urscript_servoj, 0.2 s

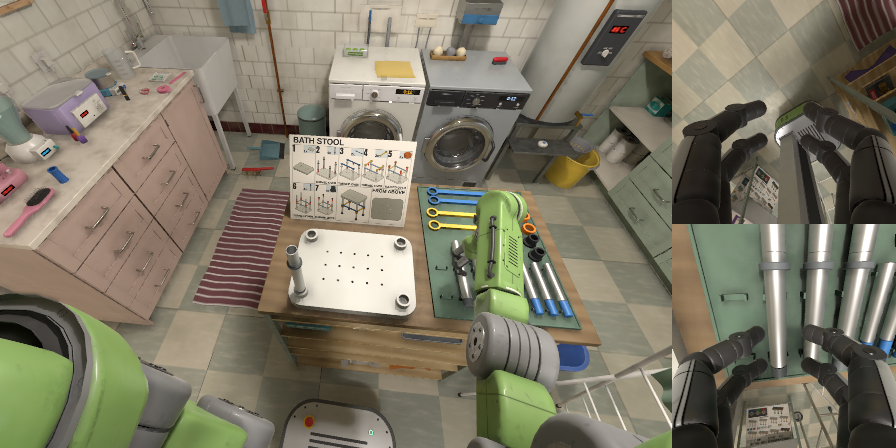R joints 11 -2 74 23 29 -114 112, 545 -325 104, 1 -14 -99, 6 -99 14, 34, tips 18 -25 146, 18 25 146, -18 25 146, -18 -25 147. L joints 78 -20 76 56 59 -146 125, 162 589 156, 0 0 -100, 82 -58 0, 34, tips 18 25 147, 18 -25 147, -18 -25 147, -18 25 147. Torso joints 805. Base. Head 8 52. Camera 107 11 805, 61 8 -79, 14 -99 0
servoj([0.1982, -0.0426, 1.2895, 0.4085, 0.5140, -1.9811, 1.9591]) # right
rq_move(186) # right
set_thumb([0.018, -0.025, 0.146]) # right
set_index([0.018, 0.025, 0.146]) # right
set_middle([-0.018, 0.025, 0.146]) # right
set_ring([-0.018, -0.025, 0.147]) # right
servoj([1.3681, -0.3414, 1.3196, 0.9718, 1.0275, -2.5547, 2.1872]) # left
rq_move(187) # left
set_thumb([0.018, 0.025, 0.147]) # left
set_index([0.018, -0.025, 0.147]) # left
set_middle([-0.018, -0.025, 0.147]) # left
set_ring([-0.018, 0.025, 0.147]) # left
set_torso([0.805])
set_base([0.000, 0.000, 0.0000])
set_head([0.1370, 0.9078])

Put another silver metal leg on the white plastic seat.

servoj([0.1990, -0.0464, 1.2728, 0.4139, 0.5018, -1.9556, 1.9518]) # right
set_middle([-0.018, 0.024, 0.146]) # right
set_ring([-0.018, 0.026, 0.147]) # left
set_base([0.000, 0.000, 0.0001])
